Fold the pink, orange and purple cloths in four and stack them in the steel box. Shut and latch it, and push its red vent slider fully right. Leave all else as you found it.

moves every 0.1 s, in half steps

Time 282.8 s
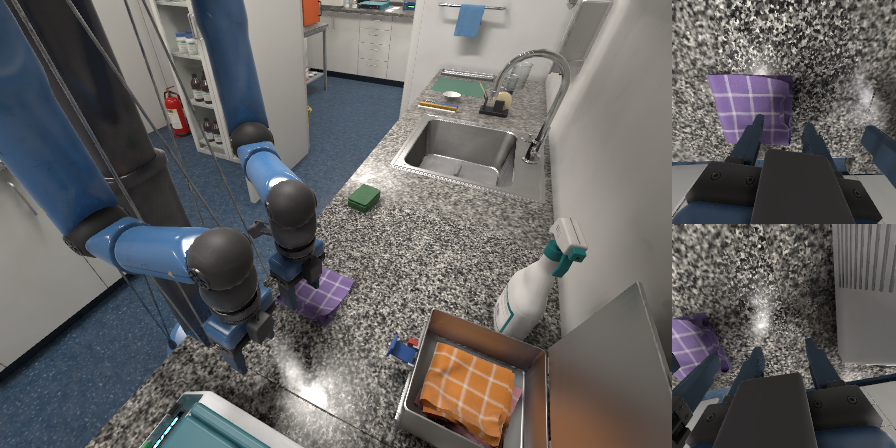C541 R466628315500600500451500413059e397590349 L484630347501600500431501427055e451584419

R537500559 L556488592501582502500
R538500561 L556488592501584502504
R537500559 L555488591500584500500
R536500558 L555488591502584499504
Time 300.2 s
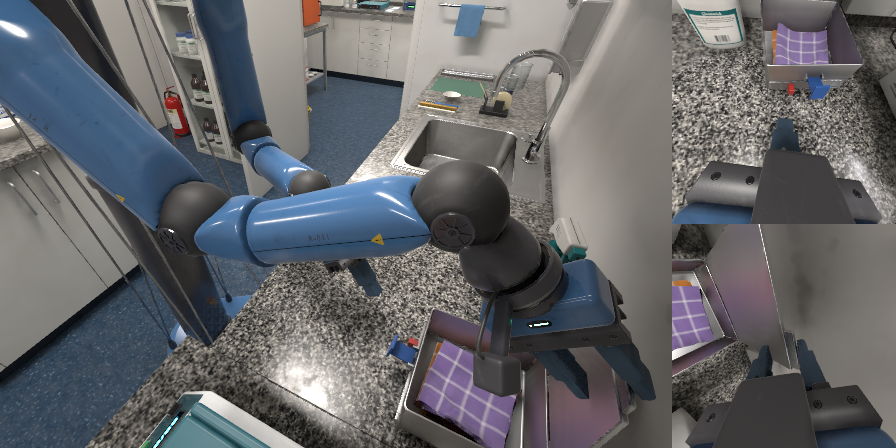C541 R563576281569564465557423471038e453567328 L519623340554571454435500424000e446589435

R441518530501500502496
R441526530
R441532530500500500496
R443536529
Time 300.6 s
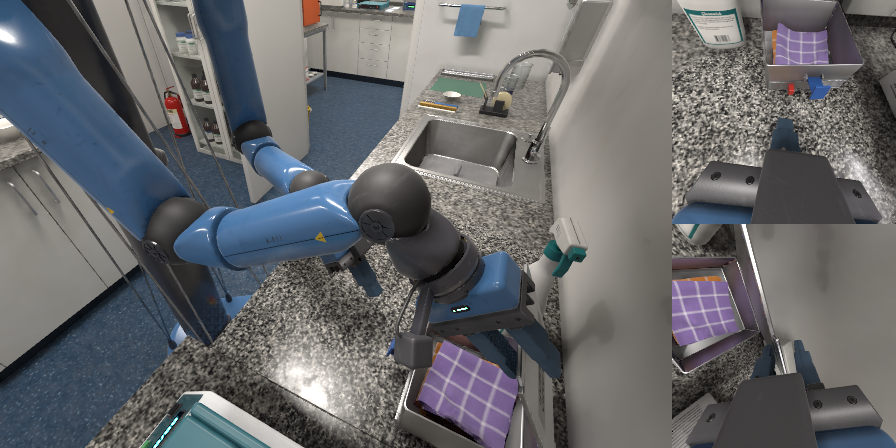C541 R550581287569564466557423471030e442576333 L520623340554571454435500424000e446589435

R446542527
R450548525
R454552524
R458558522
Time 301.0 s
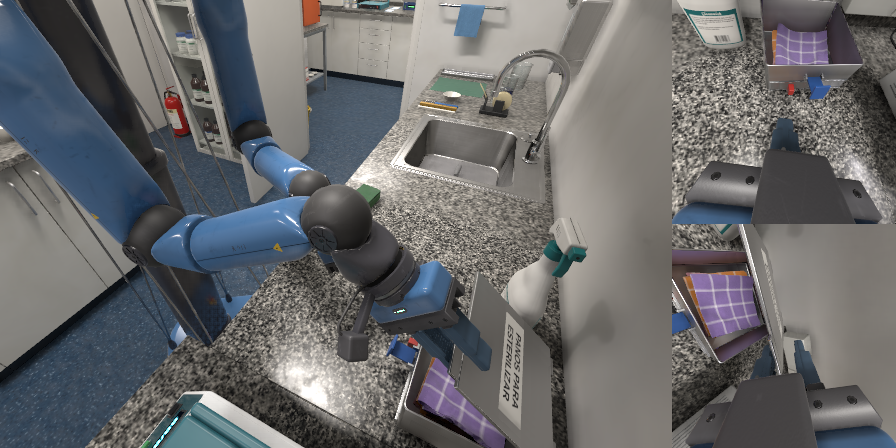C541 R539592293569564466557423471030e429584338 L520623340554571454435500424000e446589435

R462560518
R465562516
R471564514
R477564511
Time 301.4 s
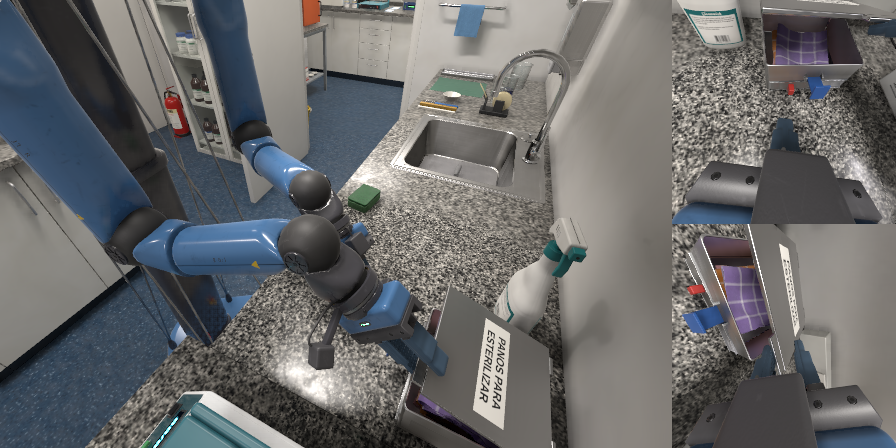C541 R531606297569564466557423471030e418587342 L520623340554571454435500424000e446589435

R482560508
R490546506
R495534503
R498522501
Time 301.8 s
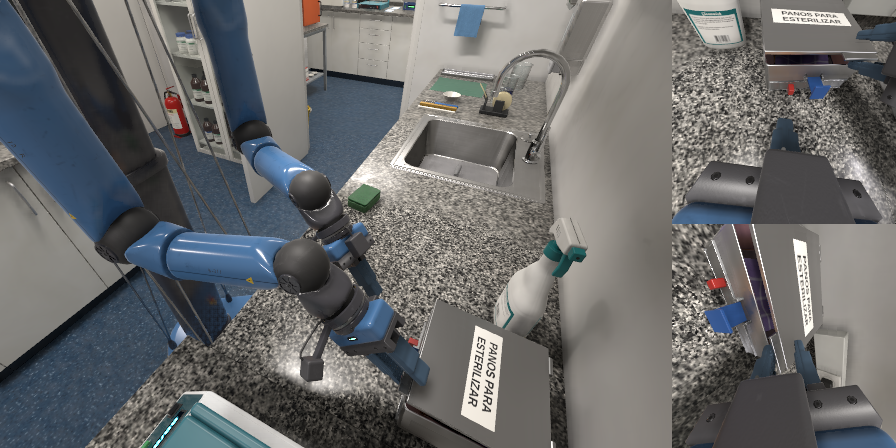C541 R529616298569564466557423471030e414589344 L520623340554571454435500424000e446589435

R500518500
R500512500
R500508500
R500506500
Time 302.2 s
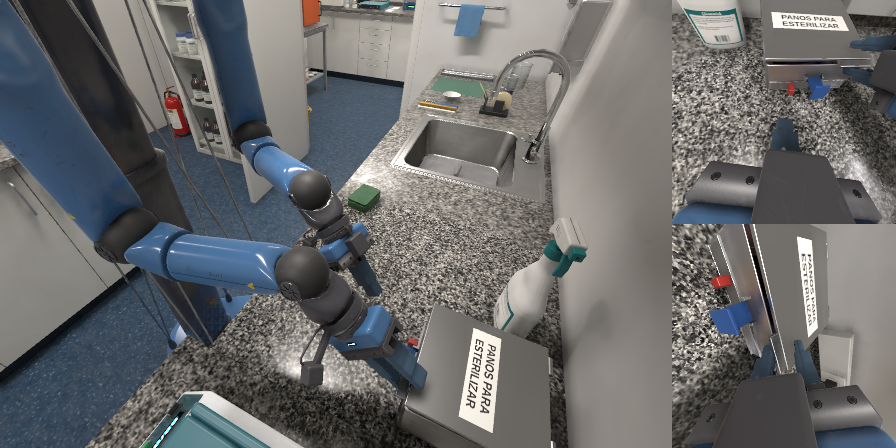C541 R529620298569564466557423471030e413589344 L520623340554571454435500424000e446589435

R500504500
R500504500
R500504500
R500504500
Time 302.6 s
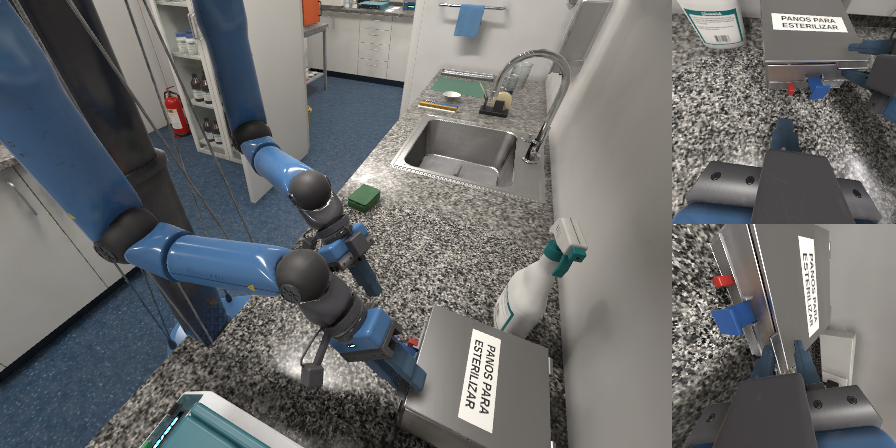C541 R529621298569564466557423471030e413589344 L520623340554571454435500424000e446589435

R500504500
R500504500
hold
R500502500
